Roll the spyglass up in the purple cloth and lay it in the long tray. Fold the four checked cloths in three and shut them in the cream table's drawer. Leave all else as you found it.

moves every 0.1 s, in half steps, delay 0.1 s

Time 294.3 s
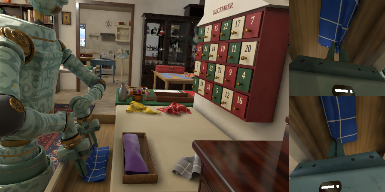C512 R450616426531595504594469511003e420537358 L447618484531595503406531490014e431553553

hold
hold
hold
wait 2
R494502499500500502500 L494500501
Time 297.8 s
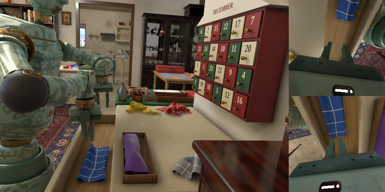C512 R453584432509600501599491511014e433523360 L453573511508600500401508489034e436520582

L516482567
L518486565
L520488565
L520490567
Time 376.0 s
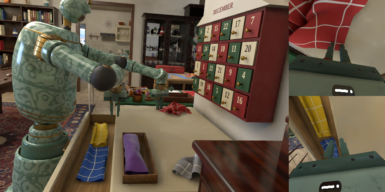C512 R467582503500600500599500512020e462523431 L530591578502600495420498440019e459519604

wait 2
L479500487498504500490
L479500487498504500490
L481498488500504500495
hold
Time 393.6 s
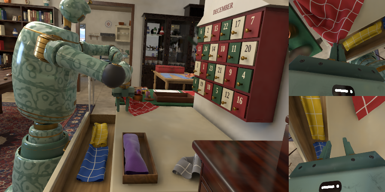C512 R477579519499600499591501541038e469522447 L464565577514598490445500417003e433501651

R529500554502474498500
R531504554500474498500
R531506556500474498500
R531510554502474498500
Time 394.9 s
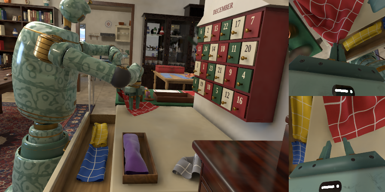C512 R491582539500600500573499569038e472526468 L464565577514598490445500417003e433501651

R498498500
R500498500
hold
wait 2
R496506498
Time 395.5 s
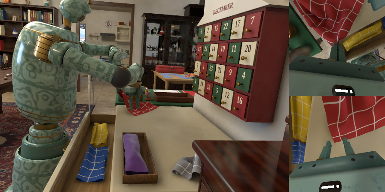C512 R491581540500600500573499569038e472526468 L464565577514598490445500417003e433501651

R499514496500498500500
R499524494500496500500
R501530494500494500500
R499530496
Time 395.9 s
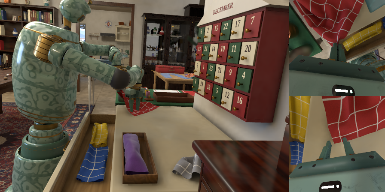C512 R491586539500600500571500571038e471529468 L464565577514598490445500417003e433501651

R498524498
R496516499
R496510499
R496506499
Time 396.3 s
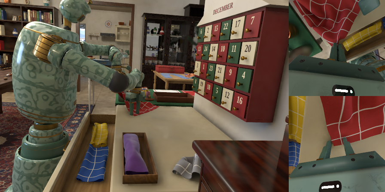C512 R492590538500600500570500571038e470531468 L464565577514598490445500417003e433501651

Re494516513
hold
hold
hold
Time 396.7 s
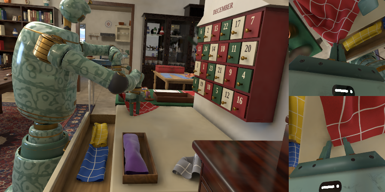C512 R492590539500600500570499571037e469532468 L464565577514598490445500417003e433501651

R498502500
R498504500
L498502498
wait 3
R496504499500500500485
hold
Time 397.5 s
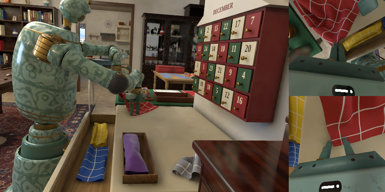C512 R492590539500600501570499571035e469533468 L464565577514598490445500417003e433501651

R496504498500500500497
hold
hold
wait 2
R496504499498500500490
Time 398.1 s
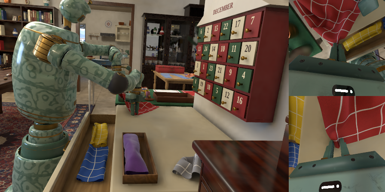C512 R492590539501600501570499571020e469533468 L464565577514598490445500417003e433501651

R496504499498500500490
R496504498500500502495
R496504498500500502495
R496504498500500500495
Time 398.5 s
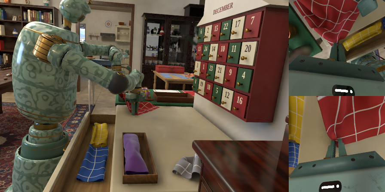C512 R492590539500600501570499571003e469533468 L464565577514598490445500417003e433501651

R496504499
hold
hold
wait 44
R496494498 L498496498502502500500
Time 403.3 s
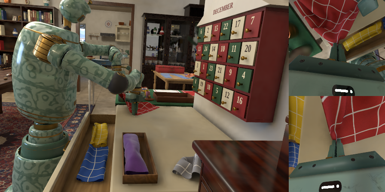C512 R492590539501600501570499571003e469533468 L464565577514598490445500417003e433501651

R495484493500502500500 L500490498
R495464489502504498500 L502482496504506501500
R496448487502506498500 L505476495506510501500
R496440483502510496500 L507472493508512501500
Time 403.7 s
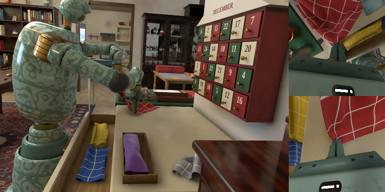C512 R491585537501600502571498570003e470530466 L465562577514599491442501419003e434500650

R496438481502512496500 L509470493508514501500
R495438477502514498500 L509470491506518501500
R493440475500516498500 L509470489506518501500
R494442471500518498500 L512470487506520501500
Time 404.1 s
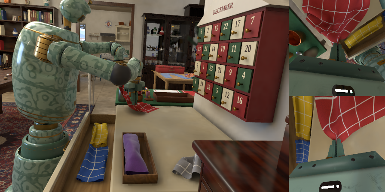C512 R491571532504600503579495562003e473519459 L468555575512599495432505427003e438493646

R494442469502518498500 L512468487504520501500
R494442469502518498500 L512468487504520501500
R494442469500518498500 L512468487506520499500
R492442469500518498500 L512466487506522499500
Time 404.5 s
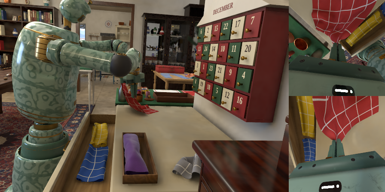C512 R490558526506600503586493551003e473509452 L471548572511599497422507438003e440489643

R492442469500518498500 L510466487506522501500
R492442471502518498500 L510464485506520501500
R494440471502518498500 L510462485504520501500
R491440473500518498500 L510460487504522499500
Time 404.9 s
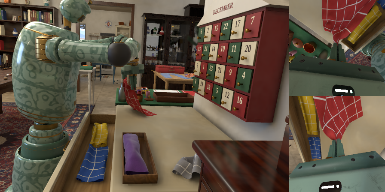C512 R489546519509600504592491539003e471499445 L474541570510599499413508451003e442484639

R491440475500518498500 L507458489504524497500
R489438476500518498500e493472489 L508456487504524497500
R489438474500518498500 L508454487504524499500
R489440476500518498500 L506452487504524499500
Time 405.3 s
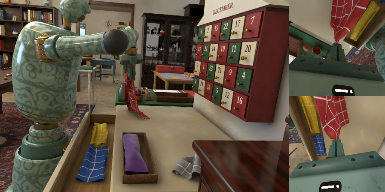C512 R487533514511599503596489526003e468489441 L476531567511599500406511467003e443479635

R489440478501518496500 L506450487504524497500
R489440478501516496500 L506450487504522497500
R490444481500516498500 L504452488504522499500
R492458487500512500500 L501464490502516498500
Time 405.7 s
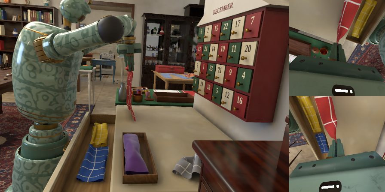C512 R485521509513599502598486514003e464479437 L478521565513599502402513484003e443473632

R493474491500508500500 L501478494500510498500
R495488495
L498496498500502500500
hold
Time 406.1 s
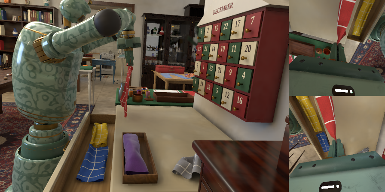C512 R485517508513599502598486511003e462476437 L478518564514599501402514489003e443472631

hold
hold
hold
R496500501
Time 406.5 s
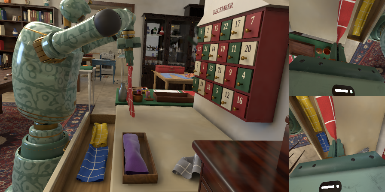C512 R485517508513599502598487511003e462476437 L478518564514599501402514489003e443472631

hold
hold
hold
hold
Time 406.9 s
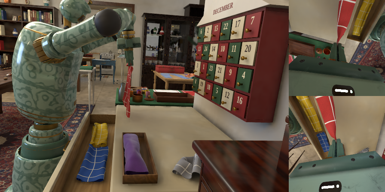C512 R485517508513599502598487511003e462476437 L478518564514599501402514489003e443472631

hold
hold
hold
hold
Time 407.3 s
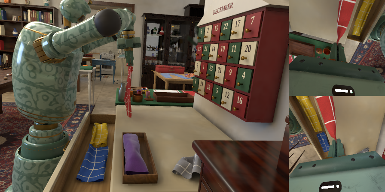C512 R485517508513599502598487511003e462476437 L478518564514599501402514489003e443472631

hold
hold
hold
hold
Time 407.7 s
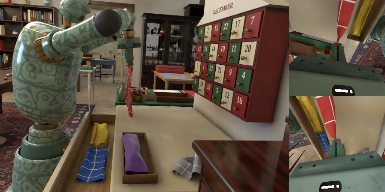C512 R485517508513599502598487511003e462476437 L478518564514599501402514489003e443472631

hold
hold
hold
hold
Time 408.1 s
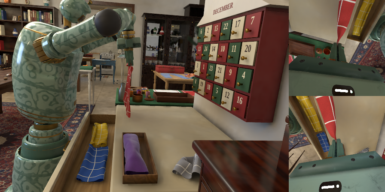C512 R485517508513599502598487511003e462476437 L478518564514599501402514489003e443472631

hold
hold
hold
hold
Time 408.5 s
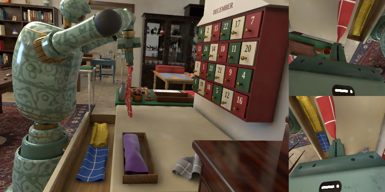C512 R485517508513599502598487511003e462476437 L478518564514599501402514489003e443472631

hold
R486500500 L488500498
R476500497 L476502497
R460500495500500498500 L460502495
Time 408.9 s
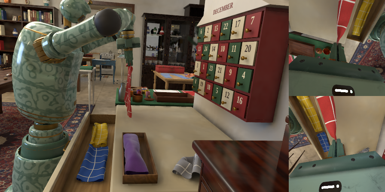C512 R483517508513599502598487511003e462475437 L477518564514599501402514489003e443472631

R448502493 L448502493
R442504493500500500500 L442504495
R444508493500500502500 L442508495500500502500
R446514493499500504500 L446516495499500504500
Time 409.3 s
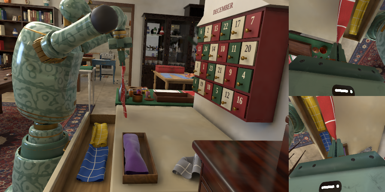C512 R473518507514599501598486511003e460473434 L467519563514599501402514489003e441469632

R452522494501500506500 L454522494499500506500
R472526496499500506500 L472526496499500506500
R492528499499500506500 L490528499499500506500
R510530501 L510530501
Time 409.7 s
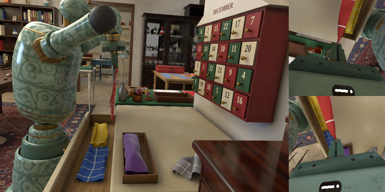C512 R466524505510599501599490511003e460475433 L460524563510599501401510488003e441471633

R520532503499500504500e524552505 L520532503499502504500
R524532503499500504500 L524532503
R526532503 L526532503500500502500
R528530504500500502500 L530530502
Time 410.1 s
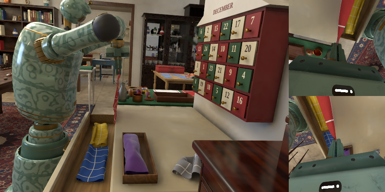C512 R471529506508600501599492511003e462480433 L465530563508600501401508489003e443475633

R529530506 L532530502500500502500
R533530506500500502500 L534530502500500502500
R536532505500500502500 L534532504500500502500
R534534504502500502500 L534532504498500502500
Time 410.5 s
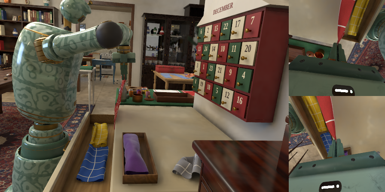C512 R478536507506600500599494511003e465486434 L472536564506600501401506489003e446481633

R532534504502500502500 L534532502498500502500
R532534504500500502500 L534534502500500502500
R534534504500500502500 L534534502500500502500
R533534506500500502500 L534534502500500502500
